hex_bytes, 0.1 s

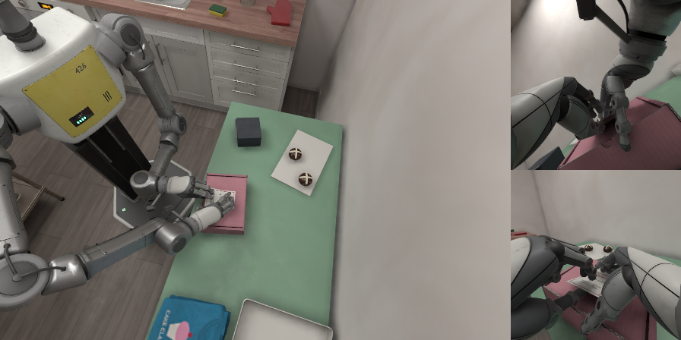R -109 887 315, 4 75 66, 95 -23 21, 104, tips 8 -12 132, 25 112 135, 6 113 135, -10 116 130. L -132 859 324, 77 64 -3, -64 77 2, 16, tips 16 -34 134, 26 -66 135, 7 -66 136, -11 -43 71. Base. Camera 976, 5 89 45, 100 -6 0

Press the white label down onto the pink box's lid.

8008008008008008001BD80180D8088008008008008008008008008008008357BC800800800D8D800800800800800800800800800800800800800800800
